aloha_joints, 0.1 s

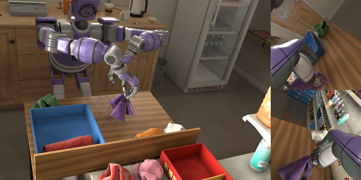R joints 137 4 -98 59 113 -58 -13, 606 120 195, -2 -4 -100, 43 90 -5, 0, tips 15 37 125, 22 51 126, 4 50 127, -12 47 122. L joints 133 67 -88 126 104 -56 -38, 447 129 182, 35 0 -94, 1 100 0, 53, tips 15 -13 124, 21 -81 125, 4 -80 125, -13 -80 122. Torso joints 339. Base. Camera 1634 -404 927, -75 41 -52, 39 91 16
[2.317, 1.164, -1.535, 2.207, 1.820, -0.971, -0.667, 0.55, 0.015, -0.013, 0.124, 0.021, -0.081, 0.125, 0.004, -0.080, 0.125, -0.013, -0.080, 0.122, 2.393, 0.075, -1.711, 1.024, 1.975, -1.017, -0.221, 0.00, 0.015, 0.037, 0.125, 0.022, 0.051, 0.126, 0.004, 0.050, 0.127, -0.012, 0.047, 0.122, 0.339, 0.000, 0.000, 0.000]

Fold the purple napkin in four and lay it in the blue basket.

[2.314, 1.191, -1.531, 2.252, 1.771, -0.938, -0.652, 0.55, 0.015, -0.013, 0.124, 0.021, -0.081, 0.125, 0.004, -0.080, 0.125, -0.012, -0.080, 0.121, 2.425, 0.074, -1.751, 1.059, 1.934, -0.989, -0.060, 0.01, 0.017, 0.056, 0.118, 0.020, 0.040, 0.121, 0.005, 0.042, 0.123, -0.012, 0.047, 0.122, 0.339, 0.000, 0.000, 0.000]
